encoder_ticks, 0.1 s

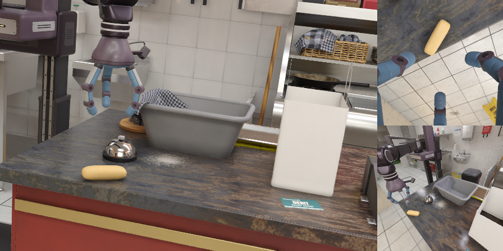R joints -51 250 237 0 -90 19, 637 716 1092, 0 0 -100, 85 53 0, 73, tips 0 -45 147, 39 22 147, -38 22 147. Torso joints 859. Camera 1630 1087 1335, -95 -19 -25, -22 97 11
1472,250,237,2049,1022,2263,73,0,-45,147,39,22,147,-38,22,147,859

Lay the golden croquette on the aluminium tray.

1472,250,237,2049,1022,2263,73,0,-45,147,39,22,147,-39,23,147,831
